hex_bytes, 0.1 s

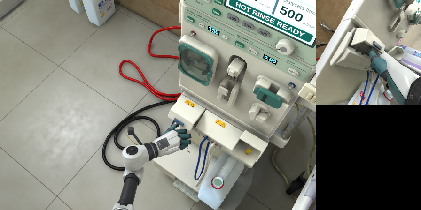R 41 1148 472, 57 75 33, 71 -65 26, 0, tips 57 104 69, 22 55 82, 5 56 86, -10 50 80, -30 44 66. Camera 1662, -4 88 47, 100 5 0

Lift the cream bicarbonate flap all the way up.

7F48007D5800800800FFF82A7D1831800800800800800800800800800800800800
